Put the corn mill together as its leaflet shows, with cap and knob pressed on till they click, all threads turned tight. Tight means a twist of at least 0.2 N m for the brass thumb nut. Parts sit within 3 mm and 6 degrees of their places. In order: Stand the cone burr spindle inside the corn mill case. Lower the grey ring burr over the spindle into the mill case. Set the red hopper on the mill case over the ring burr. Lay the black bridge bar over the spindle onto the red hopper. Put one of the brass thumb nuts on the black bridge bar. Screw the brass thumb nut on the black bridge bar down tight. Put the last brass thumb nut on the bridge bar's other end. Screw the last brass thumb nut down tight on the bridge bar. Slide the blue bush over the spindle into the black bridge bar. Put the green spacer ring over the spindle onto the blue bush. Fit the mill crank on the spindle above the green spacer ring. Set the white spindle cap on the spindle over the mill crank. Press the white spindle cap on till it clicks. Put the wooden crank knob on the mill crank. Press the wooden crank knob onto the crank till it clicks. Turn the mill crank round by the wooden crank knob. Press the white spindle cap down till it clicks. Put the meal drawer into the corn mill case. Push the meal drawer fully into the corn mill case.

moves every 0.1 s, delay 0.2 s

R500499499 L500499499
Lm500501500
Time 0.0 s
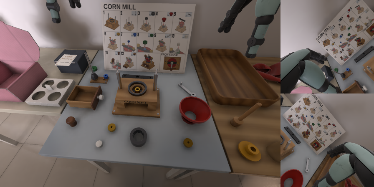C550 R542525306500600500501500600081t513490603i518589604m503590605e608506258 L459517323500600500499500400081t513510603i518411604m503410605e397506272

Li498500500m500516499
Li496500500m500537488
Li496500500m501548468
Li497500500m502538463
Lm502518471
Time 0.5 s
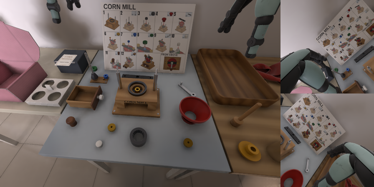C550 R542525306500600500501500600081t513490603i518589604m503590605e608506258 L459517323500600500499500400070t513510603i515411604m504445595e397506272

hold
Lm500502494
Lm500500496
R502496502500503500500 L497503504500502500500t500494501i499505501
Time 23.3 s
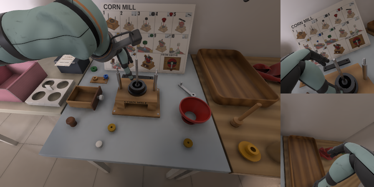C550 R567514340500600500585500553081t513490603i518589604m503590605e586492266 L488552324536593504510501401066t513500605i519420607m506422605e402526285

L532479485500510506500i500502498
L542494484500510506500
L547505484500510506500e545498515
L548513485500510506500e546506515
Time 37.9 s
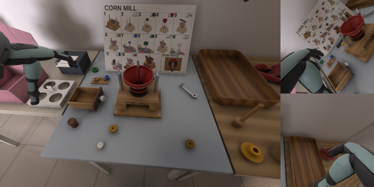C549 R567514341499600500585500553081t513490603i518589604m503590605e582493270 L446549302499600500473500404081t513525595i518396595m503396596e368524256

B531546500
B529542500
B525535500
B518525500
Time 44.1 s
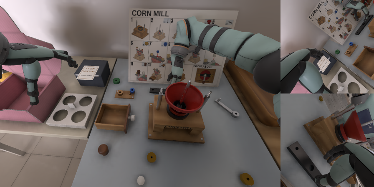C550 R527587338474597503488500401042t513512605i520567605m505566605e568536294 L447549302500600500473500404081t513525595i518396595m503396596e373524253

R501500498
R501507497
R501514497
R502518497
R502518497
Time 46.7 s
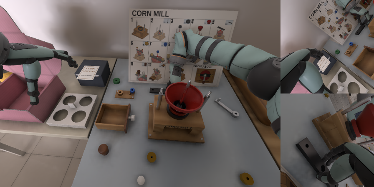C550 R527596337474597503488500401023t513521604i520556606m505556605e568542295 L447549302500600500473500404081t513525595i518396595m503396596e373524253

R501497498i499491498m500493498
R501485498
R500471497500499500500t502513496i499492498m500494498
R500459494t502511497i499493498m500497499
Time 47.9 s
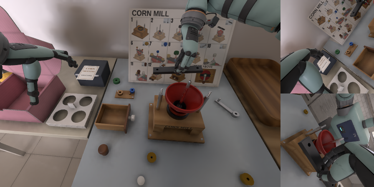C550 R527554325474597503490500400006t514531602i519550604m505551604e577517287 L447549302500600500473500404081t513525595i518396595m503396596e373524253

R501466462499499500500i500497500
R501478468t498493504i501502502m500500502
R501492483t499493504i501501502m500500503
Rt499495503i501499501m500499502
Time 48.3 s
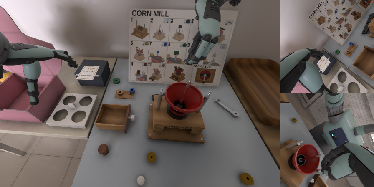C550 R527540311475597503491501400000t513537601i519547604m505548603e585511281 L447549302500600500473500404081t513525595i518396595m503396596e373524253

Rt500501502i501497501m500496501
Rt500504500i500495500m500495500
Rt500505500i500495500m500495500
R501500501t500503500i500497500m500497500
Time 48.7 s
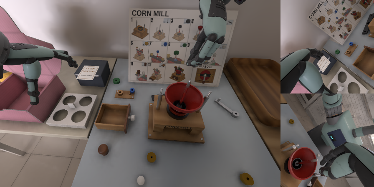C550 R527540310475597502491500400000t513533605i520546606m505545606e586511281 L447549302500600500473500404081t513525595i518396595m503396596e373524253

R501507513500498498500t500495501i501505501m500506501
R501516524500496497500t500485500i501515500m500513500
R501526530500494496500t500480500i500520500m500521500
R501535530501493495500t500483499i500517499m500517499
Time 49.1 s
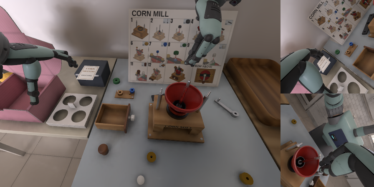C550 R528544316477597501494499400004t513531605i521547607m505548606e581511284 L447549302500600500473500404081t513525595i518396595m503396596e373524253

R501541525501493495500i499512498
R501544519501493495500i499505499
R502547514502494495500
R501548509502494495500
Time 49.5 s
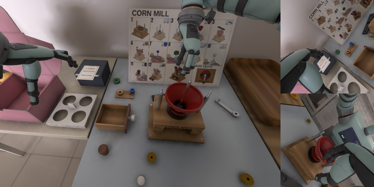C550 R528561327484599498505499400037t513515604i520564605m505565605e569517290 L447549302500600500473500404081t513525595i518396595m503396596e373524253

R500545505501494495500
R501539503501494495500
R501529500502496497500
R500519498502497498500
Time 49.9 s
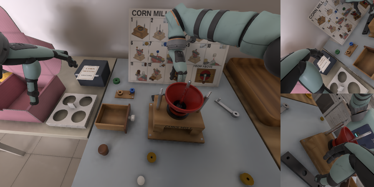C550 R529582331492600498514499401039t512514604i520565605m505565605e563527293 L447549302500600500473500404081t513525595i518396595m503396596e373524253

R501508498
R501501498500500500500
hold
hold
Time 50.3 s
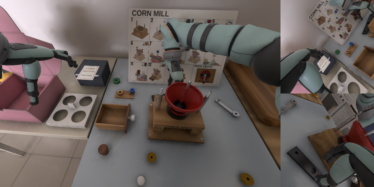C550 R528587331493600499516500401039t512514604i520565605m505565605e563530294 L447549302500600500473500404081t513525595i518396595m503396596e373524253

hold
hold
R502498498
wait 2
R501506498
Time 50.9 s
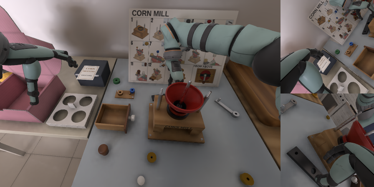C550 R529587331493600499516500401039t512514604i520565605m505565605e563530294 L447549302500600500473500404081t513525595i518396595m503396596e373524253

R501514498
R501519499
R500518499
R500513498
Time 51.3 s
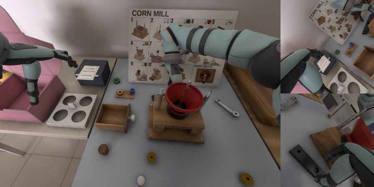C550 R529592331493600499516500401039t512514604i520565605m505565605e563534295 L447549302500600500473500404081t513525595i518396595m503396596e373524253

R501507498
hold
hold
hold
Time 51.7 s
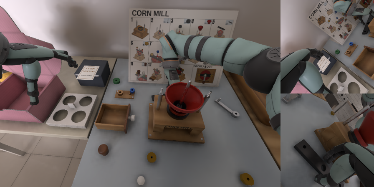C550 R529597331493600499516500401039t512514604i520565605m505565605e563537295 L447549302500600500473500404081t513525595i518396595m503396596e373524253

Rt500505500i500495500m500495500
R501499498
Rt500505500i500495500m500495500
Rt500504500i500495500m500495500
Rt500504500i500495500m500495500
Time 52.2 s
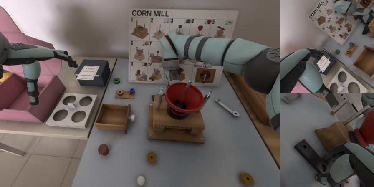C550 R529597331493600499516500401030t513518604i520561605m505561605e563537295 L447549302500600500473500404081t513525595i518396595m503396596e373524253

Ri500495500m500495500
Rt500504500i500495500m500495500
Rt500501500i500499500m500499500
Rt501509498i500496499m500497498
Rt501517496i499493498m500494497
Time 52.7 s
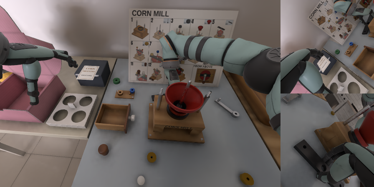C550 R529597331493600499516500401023t513520605i520556606m505556605e563537295 L447549302500600500473500404081t513525595i518396595m503396596e373524253

Rt502521493i499491497m499491496
hold
Rt502520493i498489496m499489496
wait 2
R500484498500501500500
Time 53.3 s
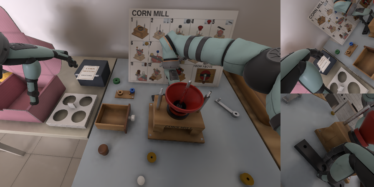C550 R529597331493600499516500401021t513522604i520556605m505556605e563537295 L447549302500600500473500404081t513525595i518396595m503396596e373524253

R500468498500502500500
R501457496501503500500
R501450494500504500500
R501447492500505500500
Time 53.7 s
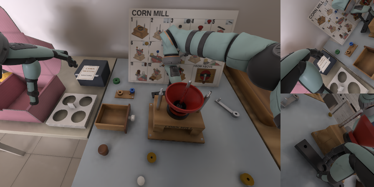C550 R529588331493600499514500401021t513522604i519555605m505555605e564529294 L447549302500600500473500404081t513525595i518396595m503396596e373524252

R501448490500505500500
R501449487500505501500
R500450484500505501500
R500452480499505500500
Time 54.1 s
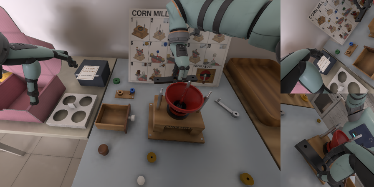C550 R529565328493600500507501400021t513522604i519555605m505555605e566516289 L447549302500600500473500404081t513525595i518396595m503396596e373524253

R500454475499505500500e505472485
R499458469500505500500
R499464463499504500500
R500479461499504500500
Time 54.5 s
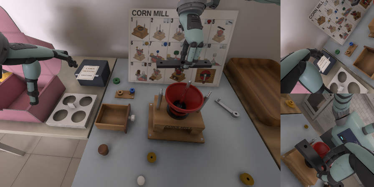C550 R528544319493600501499501400021t513522604i519555605m505555605e571503282 L447549301500600500473500404081t513525595i518396595m503396596e373524253

R500496463500504500500
R500511475499503500500
R500521488499502500500
R500525496
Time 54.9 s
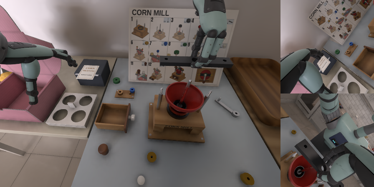C550 R528538304493600502493501400021t513522604i519555605m505555605e582504278 L447549302500600500473500404081t513525595i518396595m503396596e373524253

R500523498
R500519498
R500515498t501520494i499490498
R501507498
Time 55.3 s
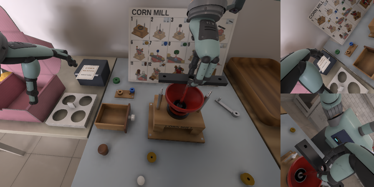C550 R527549302493600501492500400021t513522604i519555605m505555605e585509280 L447549301500600500473500404081t513525595i518396595m503396596e373524253

hold
hold
R500499499
hold
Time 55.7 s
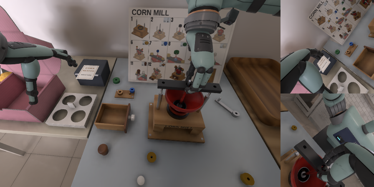C550 R528552302493600501492500400021t512522604i519555606m505555605e586511281 L447549301500600500473500404081t513525595i518396595m503396596e373524253

R500499499
R500500500499499499500
R500502500
R500503499
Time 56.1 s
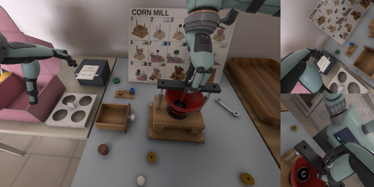C550 R527552302494600500492499400021t512522604i519555606m505555605e585511281 L447549301500600500473500404081t513525595i518396595m503396596e373524253

R501504498
R501504498
R500504499
R500504499
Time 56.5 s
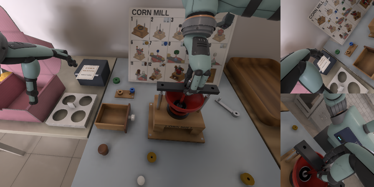C550 R527555302494600500493499400021t512522604i519555606m505555605e585512281 L447549301500600500473500404081t513525595i518396595m503396596e373524253

R501504498
R501504498
R500504499
R500504499
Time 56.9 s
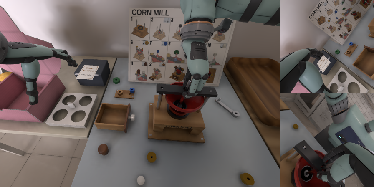C550 R527557302494600500493499400021t512522604i519555606m505555605e586513282 L447549301500600500473500404081t513525595i518396595m503396596e373524253

R500504499
hold
R501500498
Ri499489497m500491497
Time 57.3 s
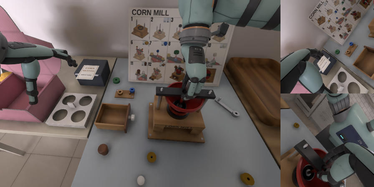C550 R527559303494600500493499400021t512522604i519555606m505555605e586514282 L447549301500600500473500404081t513525595i518396595m503396596e373524253

hold
Rt500518495i499491497m500492497
Rt500508498i500496499m500497499 L501493502500504500500
Rt500499500i500501500m499500500 L501485505500508500500
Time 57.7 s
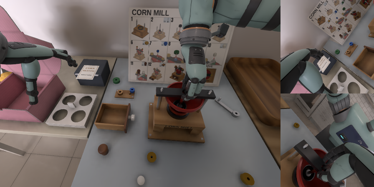C550 R527559302494600500493499400021t512522604i520555606m505555605e586514282 L447549302500600500473500404081t513525595i518396595m503396596e373524253

R500498499m500501500 L501479508500512500500
R500497499t500498500i499502500m500502500 L502475511500515500500
R501489499t500498500i499502500m500502500 L502473512500516500500
R501480499t500496500i499505500m500504500 L501472512501516500500
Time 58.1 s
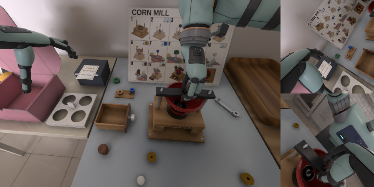C550 R527559302494600500493499400025t512520605i520557606m505557605e586514282 L447541305500600499456500410081t513525595i518396595m503396596e374524255

R500475499500498500500t500492500i500510500m500509500 L501472511501516500500
R500474498500496500500 L501472511500516500500
R499477498500492500500t501496500 L502473512500517500500
R497483497500487499500 L502473512501517500500
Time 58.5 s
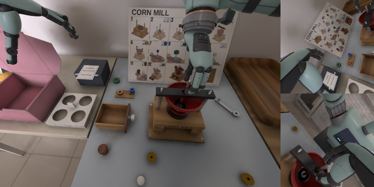C550 R527549302494600499496499400039t512513605i519565606m505564605e584509281 L447529311500600499435500424081t513525595i518396595m503396596e378523262

R494487495500484499500i501500500 L502473512501516500500
R491488493500483500500 L501474512501515500500
R489491492500482500500 L501479511501513500500
R488495491501482499500 L502486509500511501500
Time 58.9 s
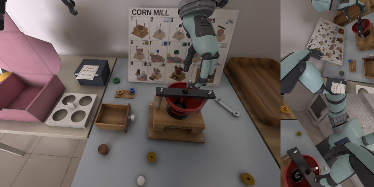C550 R525543301495600498518499402042t513512604i520567606m505566605e576502280 L448518317501600500418500442081t513525595i518396595m503396596e385521270

R487498490501482499500 L501492505500506501500
R486500490500482500500e476487497
R486502490500483500500e476486495 L501498499501500500500
R487503490501483500500e478489495
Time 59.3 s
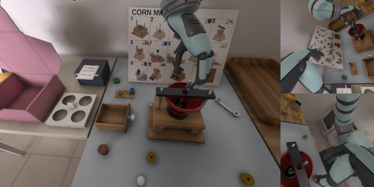C550 R519543298497600497545499411042t513512604i520567606m505566605e567497278 L448514320500600500413500451081t513525595i518396595m503396596e389519273

R488504491501482500500e480494498
R488504492500482500500
R488505491500482500500
R488506491501482500500
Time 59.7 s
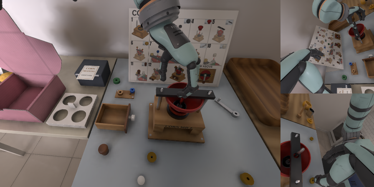C550 R513545294498600497567499426042t513512604i520567606m505566605e558493277 L448515321500600500413500451081t513525595i518396595m503396596e389520273

R488505491501483500500
R488505491501483500500
R488506491500482500500
R489506491500482500500
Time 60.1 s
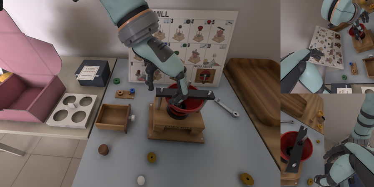C550 R507548291499600498585499447042t513512604i520567606m505566605e552492276 L448515320500600500413500451081t513525595i518396595m503396596e389520273

R489507492501483500500
R489507492501483500500
R489507492500482501500
R489507492500482501500
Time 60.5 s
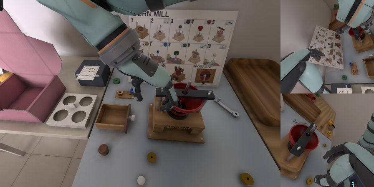C550 R501552288501600498596499472042t513512604i520567606m505566605e545491275 L448515321500600500413500451081t513525595i518396595m503396596e389520273

R490507492501483500500
R490508491501483500500
R489508492500482501500
R489508492500482501500
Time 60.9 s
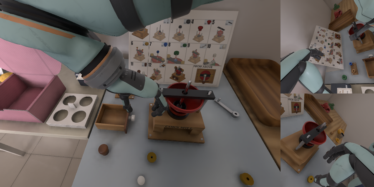C550 R496556285501600499600499499042t513512604i520567606m505566605e541491274 L448515321500600500413500451081t513525595i518396595m503396596e389520274

R490508492501482500500e493507504
R491509493501482500500
R491510494500483501500
R491510493500483501500
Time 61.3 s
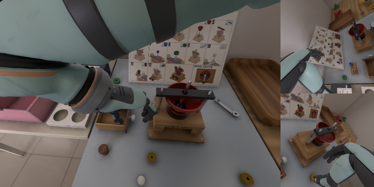C550 R491560282501600499596499527042t513512604i520567606m505566605e537493275 L448515321500600500413500451081t513525595i518396595m503396596e389520274

R493509494501485501500
R496506496501489501500
R499503497500494500500
hold
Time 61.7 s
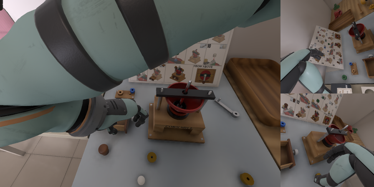C550 R488564280500600500588500547042t513512604i520567606m505566605e535495275 L448515320500600500413500451081t513525595i518396595m503396596e389520274

hold
R501499499
hold
hold
R501499500 L502498499
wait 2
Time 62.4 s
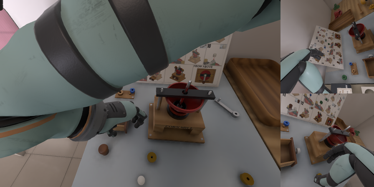C550 R488565280501600500587500549042t513512604i520567606m505566605e534495275 L448515321500600500413500451081t513525595i518396595m503396596e389520274

hold
B498498500
B492490500
B482478500
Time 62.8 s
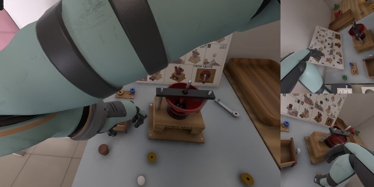C550 R488565280501600500587500549042t513512604i520567606m505566605e535495275 L448515321500600500413500451081t513525595i518396595m503396596e390520273

B473468500
B468461500
B468460500
R500500500 B472465500
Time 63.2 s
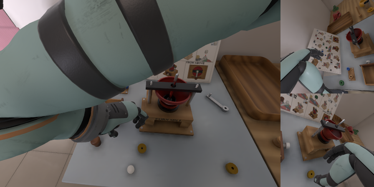C550 R488565279500600500587500549042t513512604i520567606m505566605e536494275 L449514320500600501413500451081t513525595i518396595m503396596e390519273

B479474500
B488486500
hold
hold
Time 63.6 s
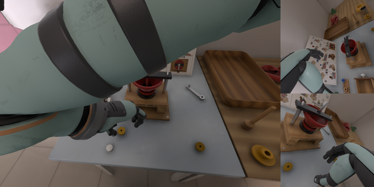C549 R487565281500600500587500549042t513512604i520567606m505566605e533495277 L448514321499600500413500451081t513525595i518396595m503396596e388520275

hold
hold
hold
hold
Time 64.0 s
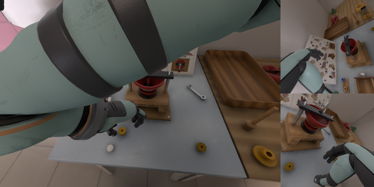C550 R488565280501600500587499549042t513512604i520567606m505566605e535495275 L448515321500600500413500451081t513525595i518396595m503396596e390520273

hold
hold
R500498499 L500497499
R501491498e499488492 L502490496e500491497
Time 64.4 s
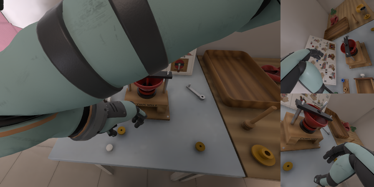C550 R488565280501600500587500549042t513512604i520567606m505566605e534495275 L448515321500600500413500451081t513525595i518396595m503396596e389520274

R502482497501500500500e498474484 L502481495501500500500e500479492
R502475495e497468482 L502473494e502473490
R501472496e498468483 L501472495501500500500e504472493
R501475500e498472486 L501476499e505475495
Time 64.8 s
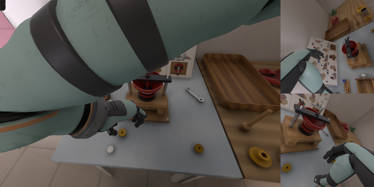C548 R488565283501600501587499549042t513512604i520567606m505566605e534492272 L449514323500600501413501451081t513525595i518396595m503396596e390518274

R501480502e498476489 L501481502e505478496
R501483502e497479491 L501484504e504480497
R501487501e496481493 L501488503499500500500e503483497
R501494500e496488497 L501495501e501491498
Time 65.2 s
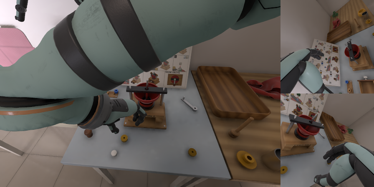C545 R488568290501600500587499548042t513512604i520567606m505566605e533492274 L449517331500600501413501451081t513525595i518396595m503396596e391520278

R501499499e498497500
Re500501501
hold
L502497499
